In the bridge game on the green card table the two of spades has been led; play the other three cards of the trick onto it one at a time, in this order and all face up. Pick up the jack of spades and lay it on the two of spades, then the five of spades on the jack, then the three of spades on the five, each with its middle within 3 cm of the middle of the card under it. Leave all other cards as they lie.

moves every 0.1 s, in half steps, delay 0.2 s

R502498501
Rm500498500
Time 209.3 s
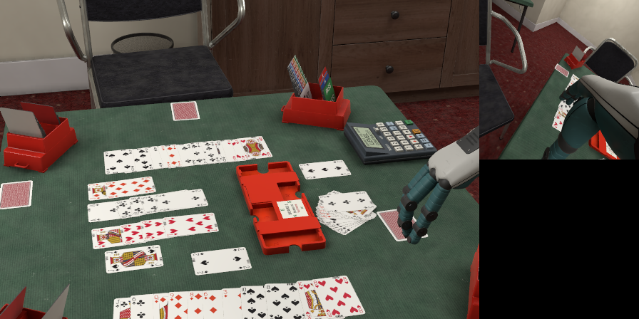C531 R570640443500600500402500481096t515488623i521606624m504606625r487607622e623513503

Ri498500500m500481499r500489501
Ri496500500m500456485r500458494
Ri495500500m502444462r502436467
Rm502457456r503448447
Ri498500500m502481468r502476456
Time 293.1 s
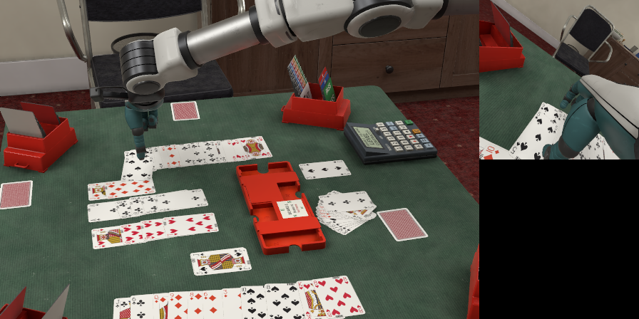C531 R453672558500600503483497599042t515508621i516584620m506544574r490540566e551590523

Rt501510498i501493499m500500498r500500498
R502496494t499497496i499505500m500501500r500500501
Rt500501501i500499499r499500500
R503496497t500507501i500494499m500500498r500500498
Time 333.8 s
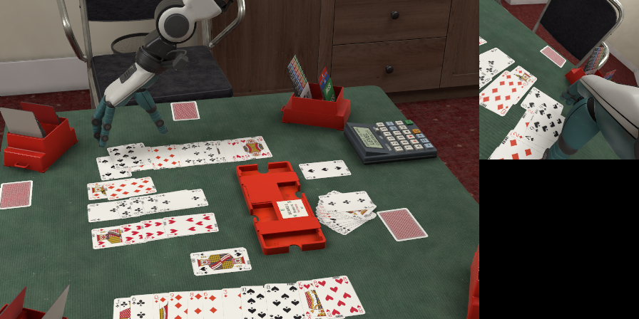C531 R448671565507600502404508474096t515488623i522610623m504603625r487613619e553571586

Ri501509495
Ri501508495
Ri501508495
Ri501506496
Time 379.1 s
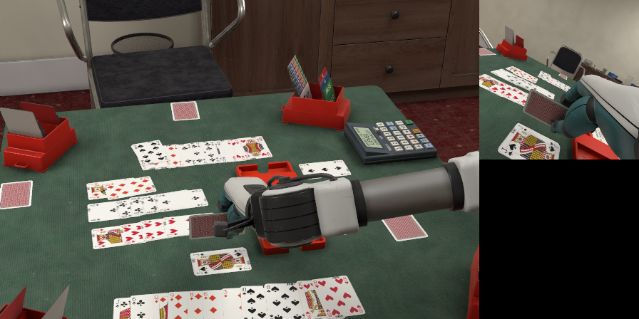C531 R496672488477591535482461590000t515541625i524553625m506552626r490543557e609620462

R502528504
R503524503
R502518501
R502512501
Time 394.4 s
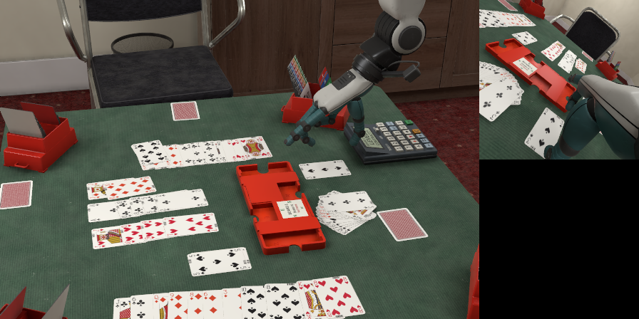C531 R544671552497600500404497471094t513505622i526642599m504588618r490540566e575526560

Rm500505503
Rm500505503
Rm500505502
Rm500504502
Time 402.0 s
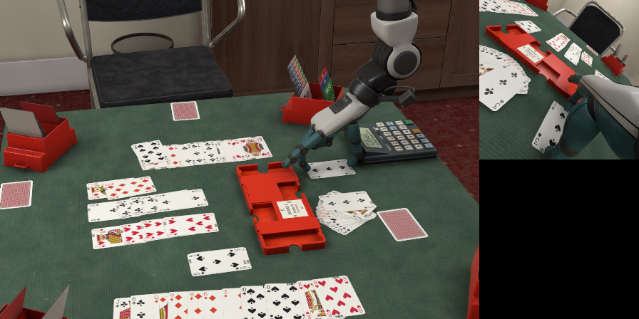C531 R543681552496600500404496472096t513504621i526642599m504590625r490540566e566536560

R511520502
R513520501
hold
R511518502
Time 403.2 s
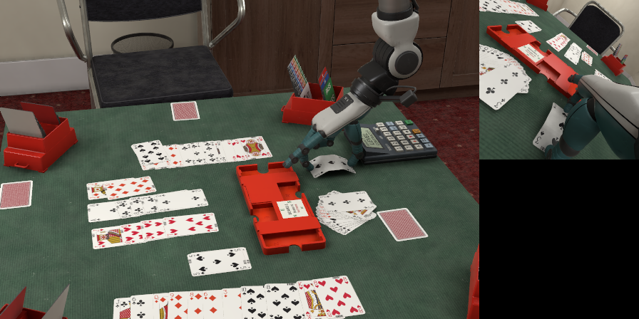C531 R544681552497600500404497472093t512506621i526642599m504586625r490540566e566536560

hold
hold
hold
hold
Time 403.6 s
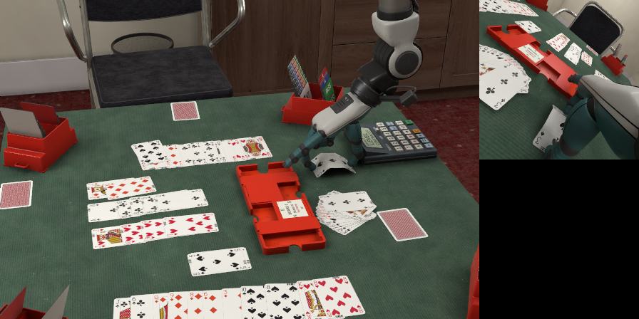C531 R544681552496600500404496472091t512506621i526642599m503581625r490540566e566536560

hold
hold
R510516501499500502500
R510512501497500503500
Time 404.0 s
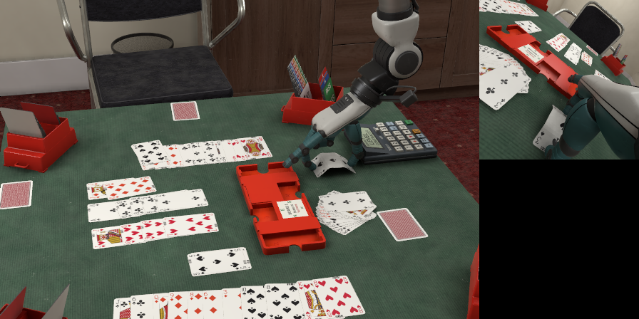C531 R544681552496600500404496472091t513506621i526642599m504581625r490540566e566536560

R510508501498500506500
R507506501498500506500m500493500
Rm500492499
R506506500m500491499
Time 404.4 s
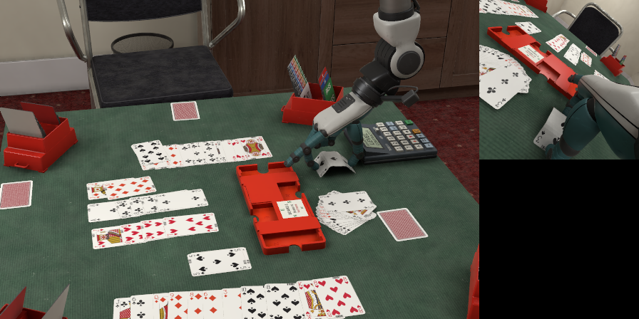C531 R544681552494600499404494472087t512507621i526642599m503576626r490540566e566537561

Rm501490499
Rm501490499
hold
Rm500493499
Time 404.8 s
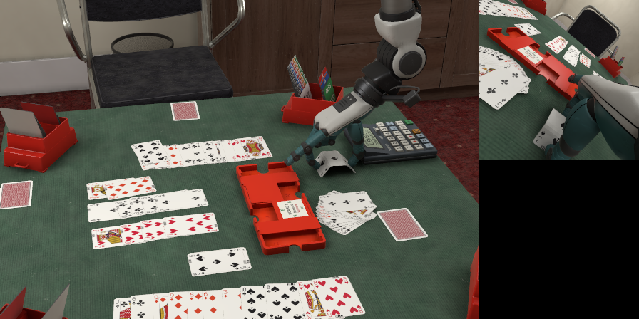C531 R544681552493600498404493472086t513506621i526642599m504573626r490540566e566537561

Rm500498499
Rm500490501
Rm500491502
hold
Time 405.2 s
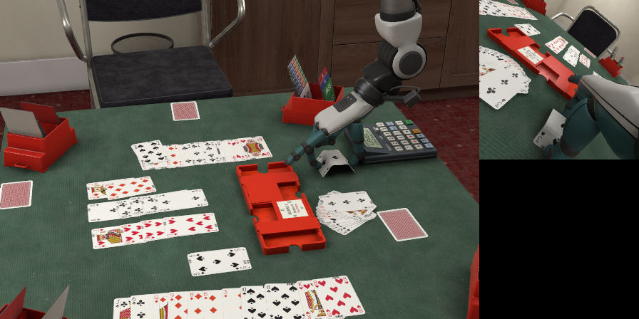C531 R544681552493600498404493472085t513507621i526642599m504572626r490540566e566537561

Rt500501500
Rt500503500
hold
Rm500493499
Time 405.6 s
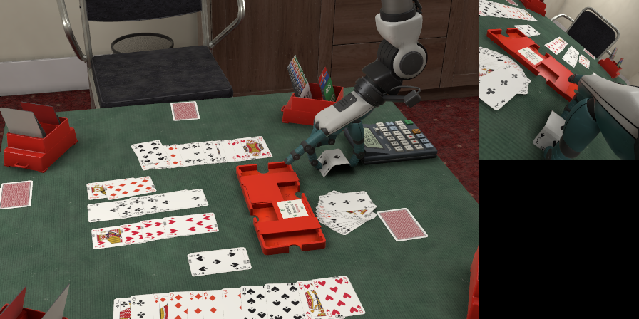C531 R544681552492600498404492472086t513504621i526642599m504569628r490540566e566537561

hold
Rm500492499
hold
hold
R507508501m500491498
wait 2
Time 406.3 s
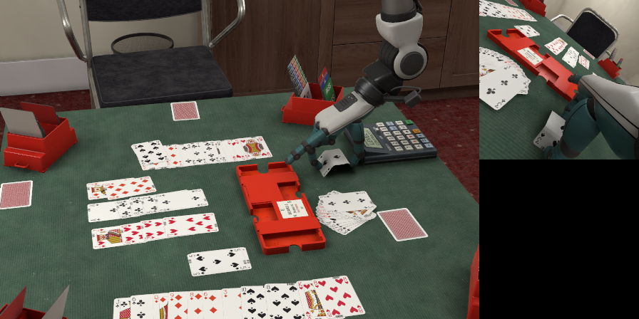C531 R544681552492600498404492472085t513505621i526642599m503568628r490540566e566537561

R506506500
hold
Rm501493499
Rm501494499
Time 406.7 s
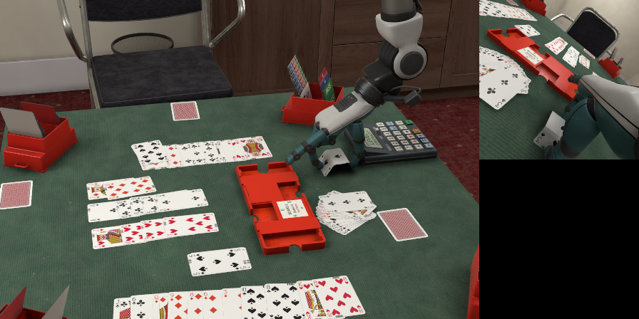C531 R544681552492600498404492472084t513505621i526642599m503567628r490540566e566537561

Rt500501501m501488497
Rm501487497
hold
Rt500499500m500495500
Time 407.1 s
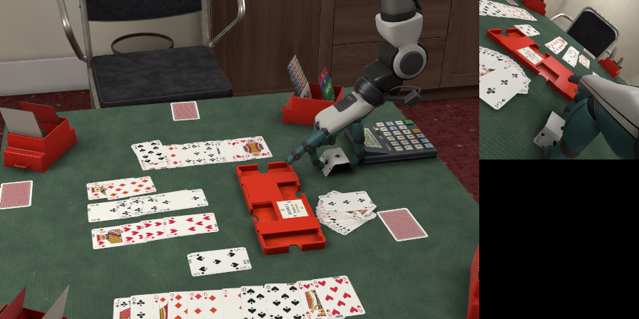C531 R544681552493600498404493472079t513506622i526642599m504558626r490540566e566537561

Rt501498500
Rt501496500m500498500
Rt501496500
Rt501496500m500499501
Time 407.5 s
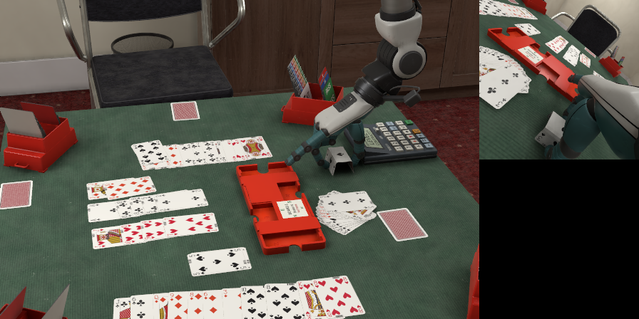C531 R544681552494600498404493472078t513505621i526642599m504556626r490540566e566537561

Rt501495500m500501501
Rm500502502
Rm500503502
Rt500498500m500504502
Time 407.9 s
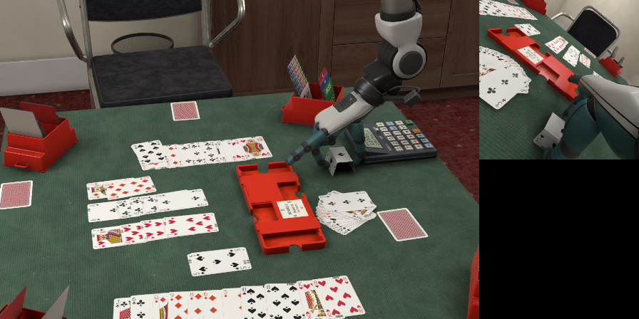C531 R544681552493600498404493472083t513501621i526642599m504556626r490540566e566537561

hold
hold
R504504498
R504502498
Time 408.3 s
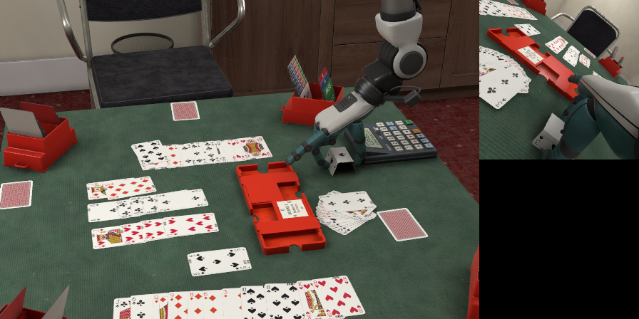C531 R544681552493600498404493472084t514500621i526642599m504556626r490540566e566537561

hold
hold
Rt503516502m500499501
Rt503517502m500496499
Rm500493498
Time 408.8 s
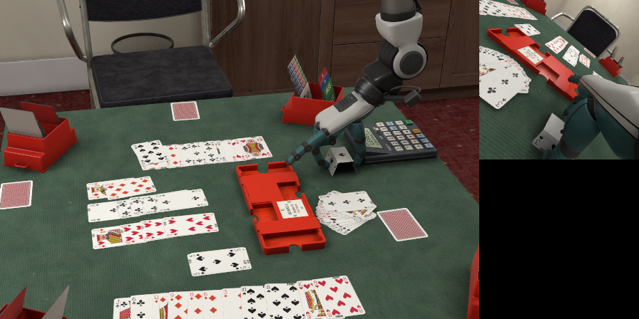C531 R544681552493600498404493472084t513500621i526642599m504556626r490540566e566537561

Rt501509501m501491497
Rt501505500
Rt500503500m501497499
R501504498t500502500m500499500
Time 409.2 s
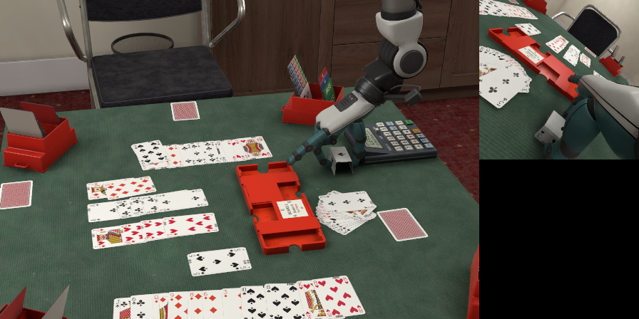C531 R545681553494600498404494472074t515508623i526642599m504551626r490540566e566536561

Rt500501500
Rt500499500m500499500
Rt500498500
Rm500499500
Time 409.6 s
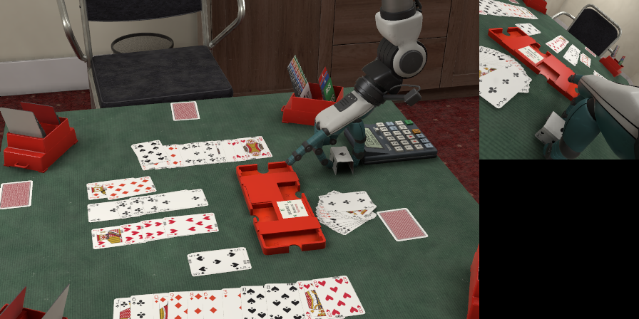C531 R545681553494600498404494472075t515507623i526642599m505551626r490540566e566536561

Rt499498500
Rt501511501m500495498
Rt503519501
hold
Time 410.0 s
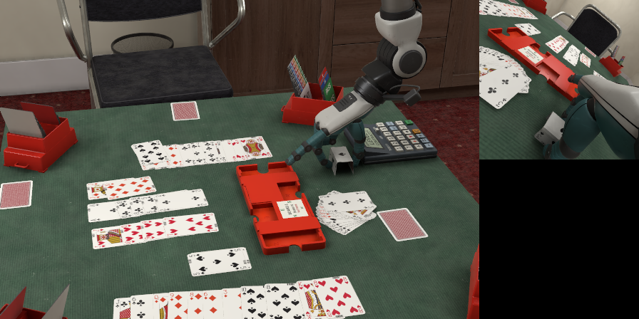C531 R545681552494600498404494472075t515506623i526642599m505551627r490540566e566536561

Rt502516501m500497498
Rt501510500
Rt501507500
Rt500505500
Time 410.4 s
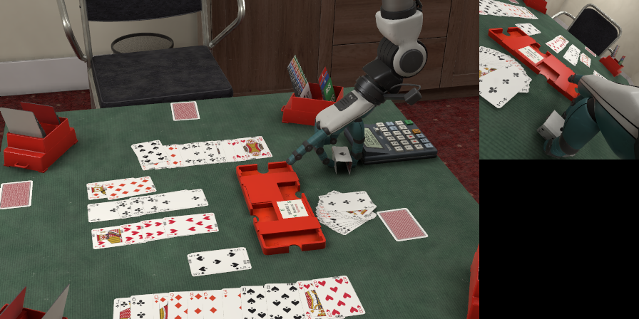C531 R545680553495600498404495472068t516513625i526642599m505549625r490540566e567536561

Rm500499499
Rt500504500
hold
Rt500503500
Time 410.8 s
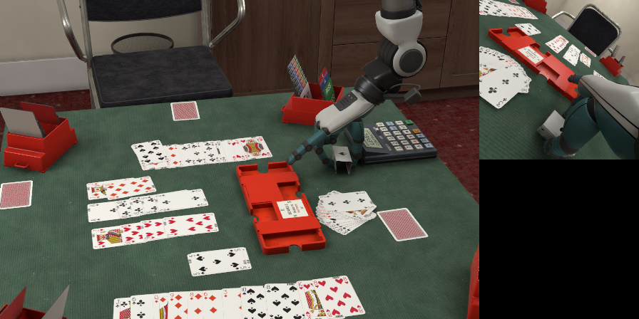C531 R545680553495600498404494472069t516512625i526642599m504550625r490540566e567536561

hold
Rt499503500
Rt499502500m500499500
R501504498
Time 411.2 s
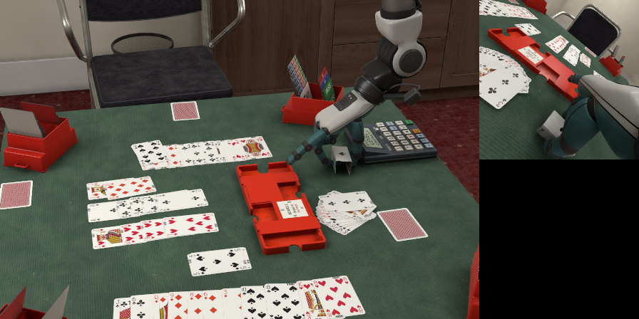C531 R545680553495600498404494472069t516511625i526642599m504550625r490540566e567536561

hold
R503500500
R503496500
R503490500t498503501
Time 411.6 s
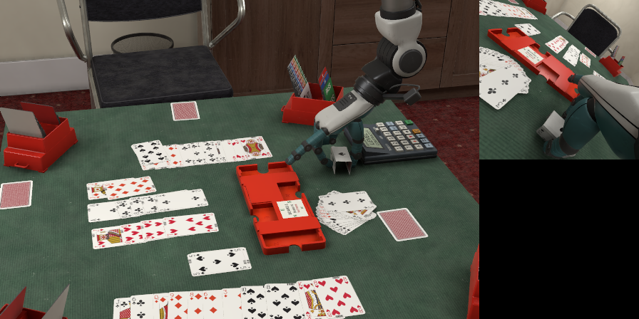C531 R544680552494600498404494472070t516511625i526642599m504551626r490540566e567536561

R501482498t498504501
R503472497
R503464497
R503456500t499504501m500497499
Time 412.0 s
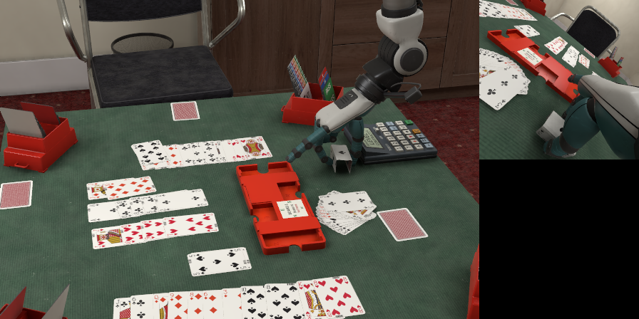C531 R545678553493600498404493472070t514512626i526642599m504551626r490540566e569533561

R503456500
R501470498t499504501
R501486498t499504500
hold
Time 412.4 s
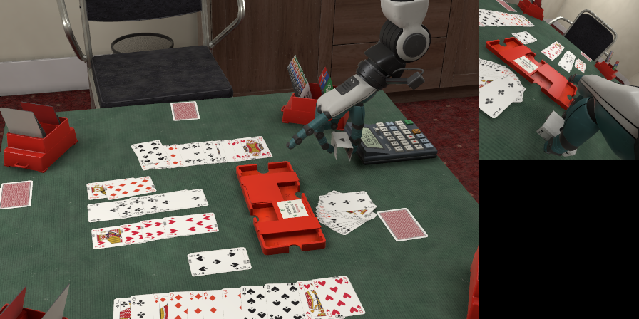C531 R545671552493600498404493472068t514513627i526642599m504550626r490540566e575526561

hold
R492494485
R480490472
R469486454
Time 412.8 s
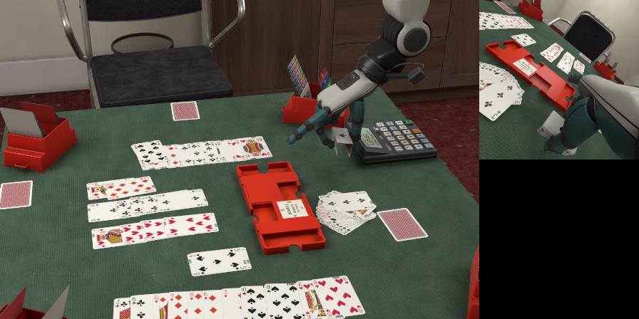C531 R544670552493600498404493472067t514514627i526642599m504550626r490540566e576525561

R458486442
R447484427
R441486419501500498500
R438488413
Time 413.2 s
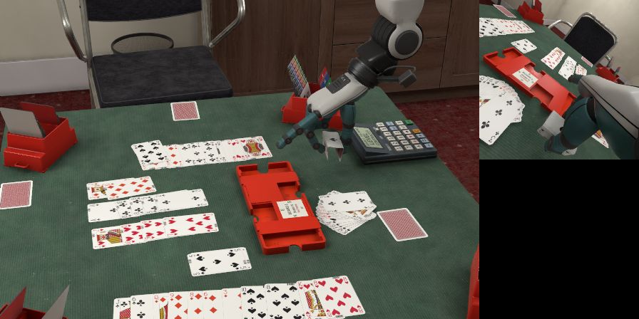C531 R535668540493600498404493472067t514514627i526642599m504550626r490540566e577524552

R435492411
R436496412
R436496412500500500500
R438496413
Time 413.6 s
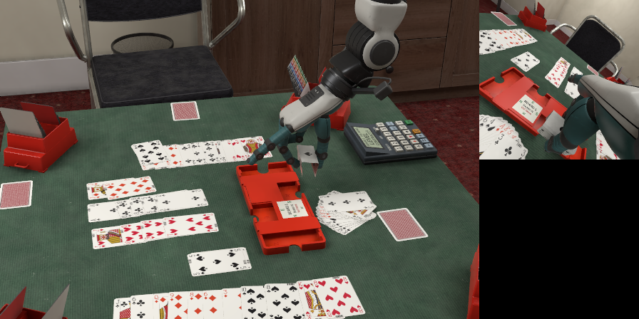C531 R522667522495600498404494472067t514514627i526642599m504550626r490540566e577525540

R436496412500500500500
R438496413
R436496412
R436498412500500500500
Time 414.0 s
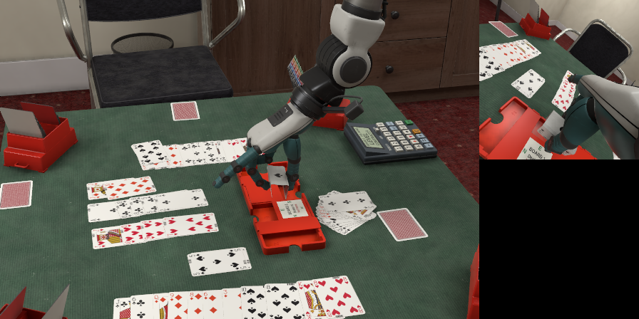C531 R510667507496600498404495472067t514514627i526642599m504550626r490540566e576530529

R436502415
R441508419502500501500
R447518427
R463530449500500500500
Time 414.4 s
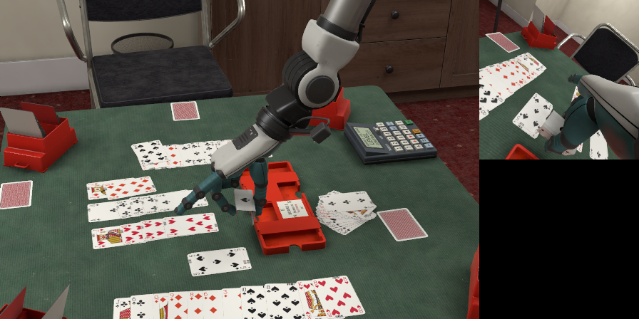C531 R495668487496600499404496472067t514514627i526642599m504550626r490540566e575539516

R480538474500500500500
R495534493
R500528497
R502520501
